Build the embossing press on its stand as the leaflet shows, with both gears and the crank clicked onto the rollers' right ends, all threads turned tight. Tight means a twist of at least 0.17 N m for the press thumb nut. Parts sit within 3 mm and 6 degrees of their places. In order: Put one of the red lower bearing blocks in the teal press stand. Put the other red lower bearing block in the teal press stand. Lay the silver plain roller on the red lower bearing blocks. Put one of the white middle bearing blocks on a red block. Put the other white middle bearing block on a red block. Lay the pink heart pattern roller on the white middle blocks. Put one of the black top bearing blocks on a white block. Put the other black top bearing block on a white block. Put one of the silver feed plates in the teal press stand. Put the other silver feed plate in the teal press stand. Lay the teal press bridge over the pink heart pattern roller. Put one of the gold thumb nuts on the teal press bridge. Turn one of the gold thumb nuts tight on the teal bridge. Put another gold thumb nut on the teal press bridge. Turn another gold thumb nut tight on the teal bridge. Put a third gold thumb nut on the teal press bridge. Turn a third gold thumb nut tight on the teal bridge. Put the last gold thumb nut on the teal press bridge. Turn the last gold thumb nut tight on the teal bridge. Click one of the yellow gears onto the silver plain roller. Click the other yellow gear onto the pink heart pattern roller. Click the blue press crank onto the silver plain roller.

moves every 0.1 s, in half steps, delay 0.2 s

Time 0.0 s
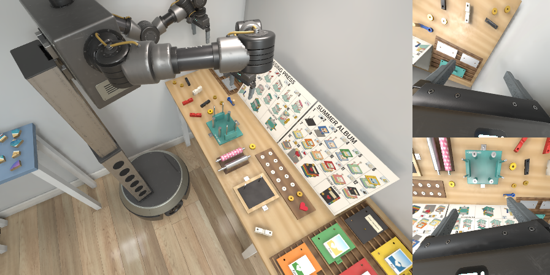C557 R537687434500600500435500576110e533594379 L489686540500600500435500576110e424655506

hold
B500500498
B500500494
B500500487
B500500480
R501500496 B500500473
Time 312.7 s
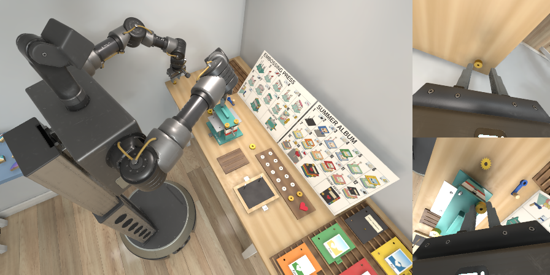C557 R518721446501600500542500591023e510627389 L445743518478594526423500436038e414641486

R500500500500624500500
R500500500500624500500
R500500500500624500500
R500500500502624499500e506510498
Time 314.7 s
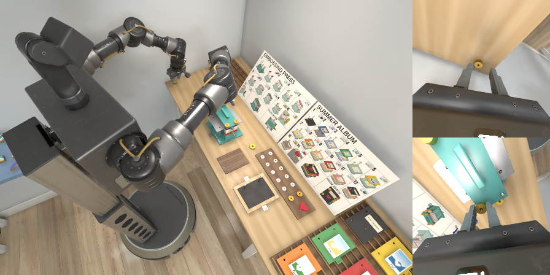C557 R518721446500600500401500512023e511634389 L445743519478594526423500436038e414641486

R502500499500622500500
R502500499500616500500
R502500499500574500500
R500500500500530500500
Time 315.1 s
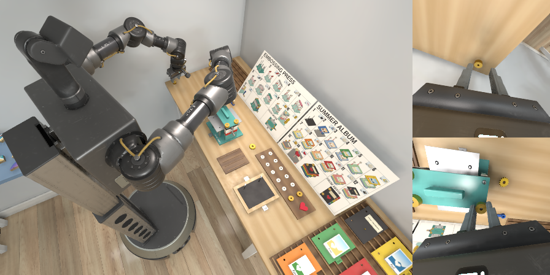C557 R518721446500600500444500583023e511637389 L445743518478594526423500436038e414641486

hold
hold
R500500500500498500510
R500500500500490500508
R500500500500452500500e502480499
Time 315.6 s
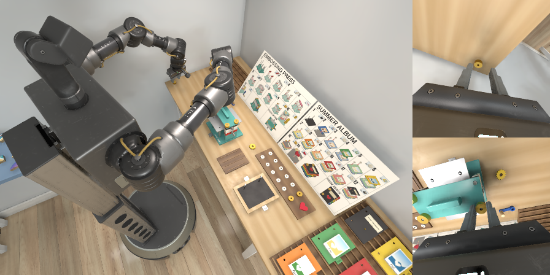C557 R518721446500600500455500590023e511638389 L445743518478594526423500436038e414641486

R499500498500408500500
R500498497500384500500
R500496500500378500500
R499500498500380500500
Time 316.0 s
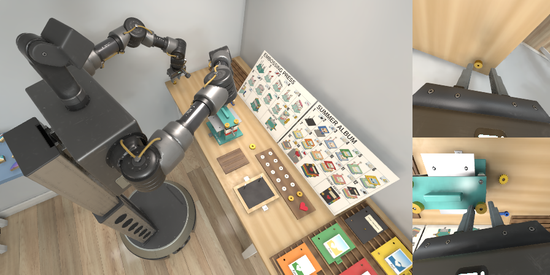C557 R518722446500600500422500562031e511634389 L445743518478594526423500436038e413641486

R500500500500378500500
R500500500500378500500
R500498500500378500500
R499500498500376500500e498484501
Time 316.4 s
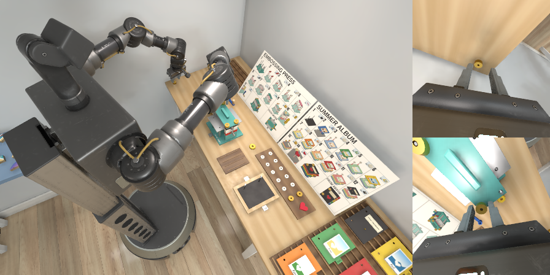C557 R518722446500600500402500482031e510629389 L445743518478594526423500436038e414641486

R500500500500378500500e498496501
R500500500500378500500e498500501
R500500500500378500500e498504501
R500498500500378500500e500500500 Le500498500
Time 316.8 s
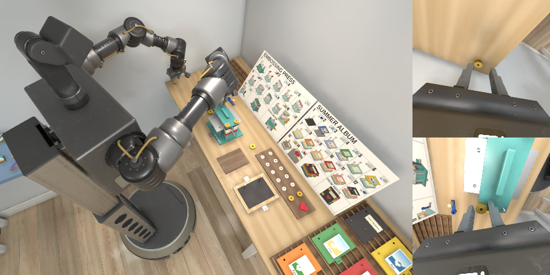C557 R518722446500600500450500413031e510627389 L445743518478594526423500436038e414641486

R499502498500378500500e500504500
R499502498500378500500e500502500
R501496502500378500500e500496500 Le497496502
R499504498500378500500e499502498
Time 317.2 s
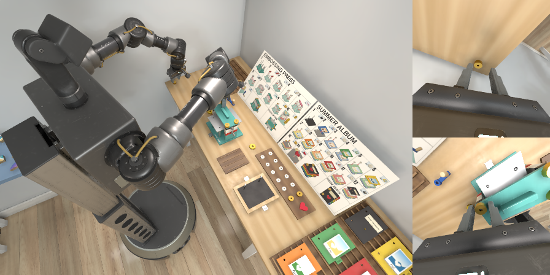C557 R518721446500600500534500406031e510627389 L445743518478594526423500436038e414640485

R500498500500378500500e502500499
R501496502500378500500e500496500
R500500500500376500500e498500501
R499502498498378501500e500500500
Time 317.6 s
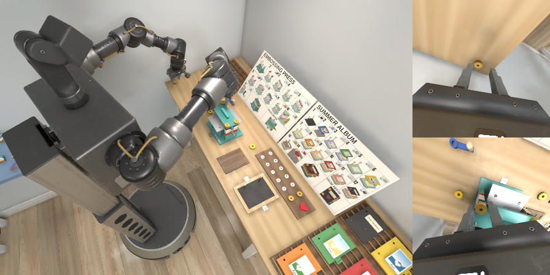C557 R518721447500600500593499464031e510627389 L445743519478594526423500436038e414641486

R500498500500380500500e502498499
R499502498500378500500e502502499
R503496500500378500500e500496500
R499502498498378501500e498500501
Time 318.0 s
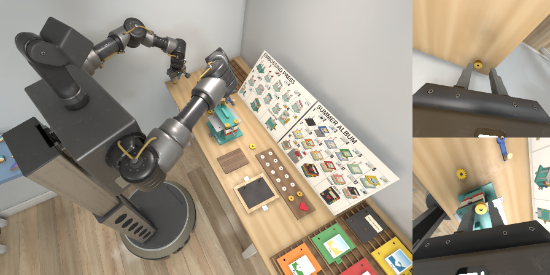C557 R518722446501600500588499548031e510627389 L445743518478594526423500436038e414641486

R499500498498386501483
R501496502500428500500
R500498500500480500500
R499500498500544500500
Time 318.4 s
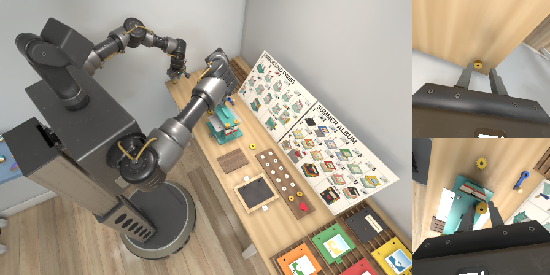C557 R518721446501600500522500598025e509625389 L445743518478594526423500436038e413641486

R500500500500592500500
R500500500500620500500
R500500500500624500500
R500500500502626499500
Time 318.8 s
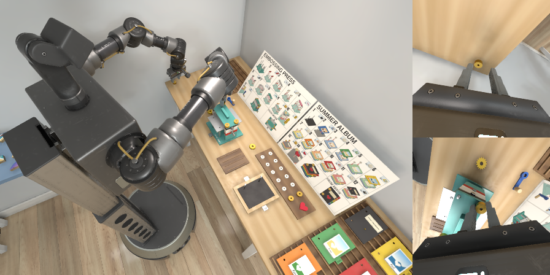C557 R518721446500600499558500581022e510629389 L445743518478594526423500436038e413642486

R500500500502624499500
R500500500502624499500e504514499
R500500500500622500500e498504501
R500500500500622500500e500498500
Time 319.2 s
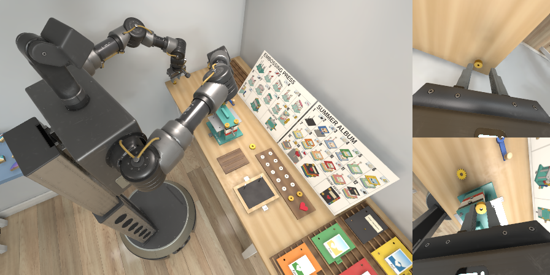C557 R518721446500600499600500505022e511634389 L445743518478594526423500436038e414641486

R500500500500624500500e501500502
R502500499500624500500e502502499
R502500499499624498500e500500500
R502500499499624498500e500500500
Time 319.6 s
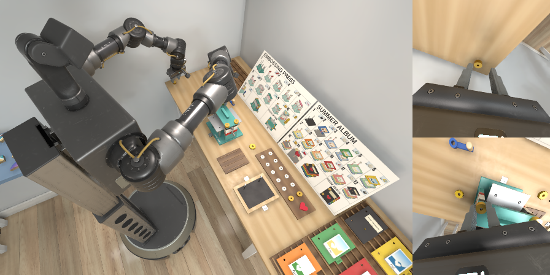C557 R518721446500600500568500427022e511634389 L445743518478594526423500436038e414641486

R502500499499622498500e500502500 Le498502501
R502500499499622498500e498500501
R502500499499624498500e497498502
R502500499499626498500e497500502 Le502502499
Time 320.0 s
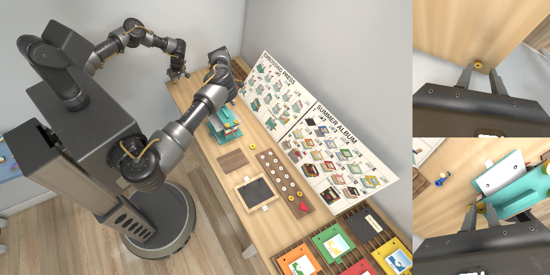C557 R518721446500600500489500401022e511634388 L445743519478594526423500436038e414641486

R502500499499624498500e498500501
R502500499500624500500e500498503
R502500499500624500500e497500502
R502500499500624500500e498498501
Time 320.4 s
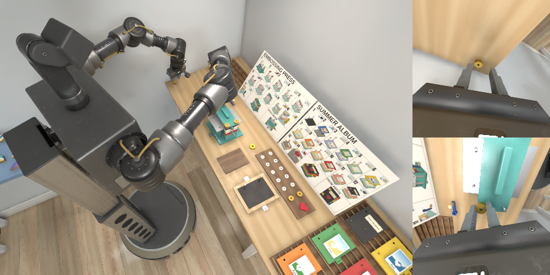C557 R518722446500600500410500455022e511634389 L444743518478594526423500436038e414641486

R502500499500626500500e500500500 Le497506502
R502500499500624500500e502502499
R502500499499624498500
R502500499499624498500
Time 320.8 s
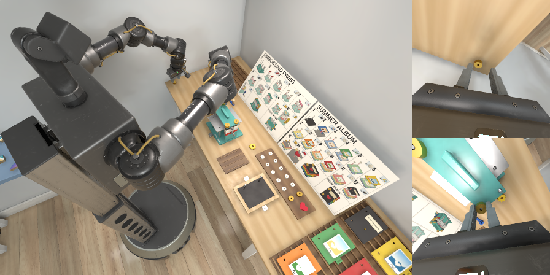C557 R518722446500600500405500530022e511634389 L445743518478594526423500436038e414641485

R502500499500616500500
R502500499500576500500
hold
R500500500500504500500
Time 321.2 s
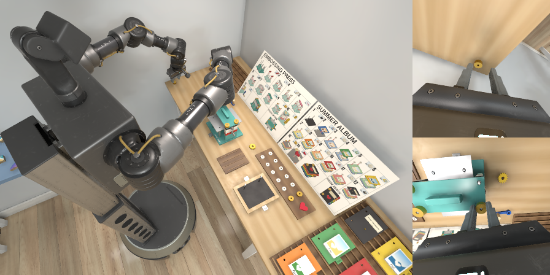C557 R518722446500600500458500591022e510638389 L445743518478594526423500436038e414641485

R500500500500500500500
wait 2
R502500499500498500510
R500500500500490500509
R500500500500452500500e503482500
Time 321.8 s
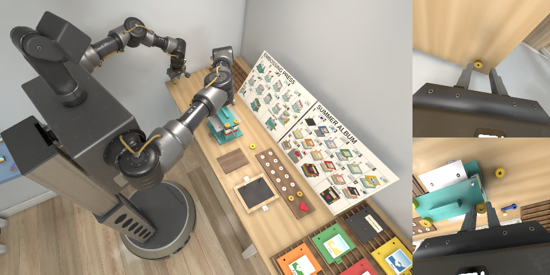C557 R518722446500600500462500593022e510638389 L445743518478594526423500436038e414641485

R500500500500408500500
R500498497500384500500
R500498500500378500500
R500500500500378500500
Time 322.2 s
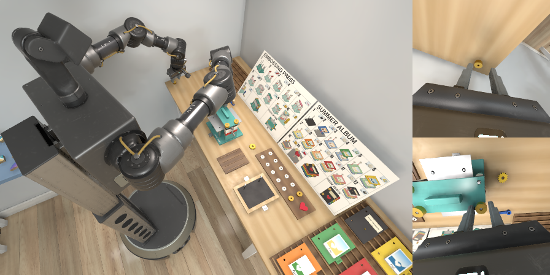C557 R518722446500600500427501568031e511634389 L445743518478594526423500436038e414641486

R500500500500376500500
R500500500500376500500
R500500500500378500500
R500498500500378500500
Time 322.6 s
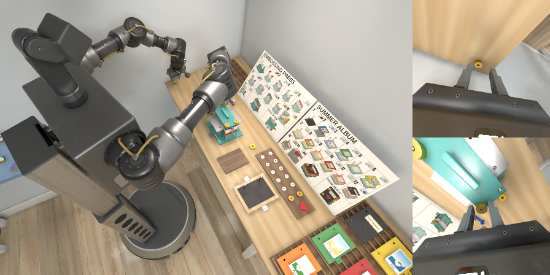C557 R518722446500600500401500488031e510630389 L445743518478594526423500436038e414641485

R499498498500378500500e498490501
R500500500500380500500e500500500
R500502500500378500500e500504500
R499502498498376501500e500504500
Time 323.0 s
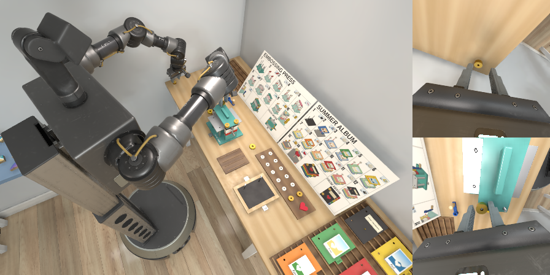C557 R518721446500600500444500417031e510627389 L445743518478594526423500436038e414641485

R501496502500376500500e500496500
R499502498500376500500e500502500
R500498500501376502500e500496500
R500502497500376500500e500500500
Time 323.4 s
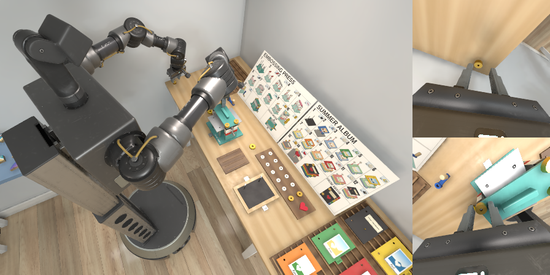C557 R518722447500600500528499404031e510627390 L445743518478594526423500436038e414640485

R500500500500376500500e500498500
R498498501500376500500e502498499
R500500500500376500500e502502499
R503496500500378500500e500498500
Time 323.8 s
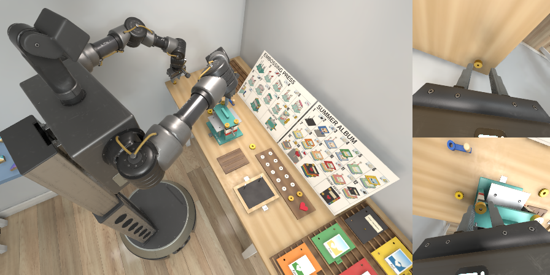C557 R518722446500600500592500460031e510627390 L445743518478594526423500436038e414641485

R499502498500378500500e498500501
R499502498498378501500e500502500
R501496502500376500500e502496499
R499502498498376501500e502502499
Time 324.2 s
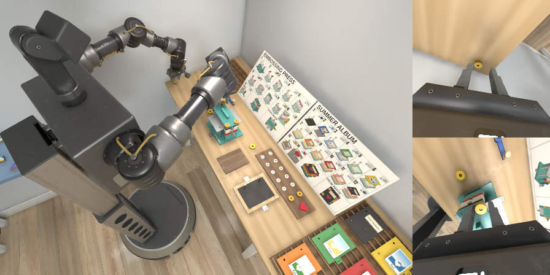C557 R518722446501600500590500544031e510626390 L445743518478594526423500436038e414640485

R500496500500384500483
R499500498500426500500
R500498500500480500500
R500498500500544500500
